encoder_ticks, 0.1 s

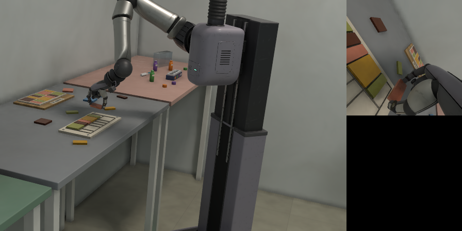R joints 127 28 19 128 60 69 -40, 410 -231 57, -7 -19 -98, 71 -70 9, 28, tips 12 12 105, 12 68 105, 5 38 53, -8 36 47. Torso joints 770. Base. Camera 970 1488 605, -44 -84 -30, -89 44 9
3491,2369,2267,3506,2728,2832,1598,28,12,12,105,12,68,105,5,38,53,-8,36,47,770,0,0,2048

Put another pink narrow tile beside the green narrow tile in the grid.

3490,2368,2267,3506,2727,2833,1599,13,13,26,103,14,55,104,5,38,53,-8,36,47,770,0,0,2048
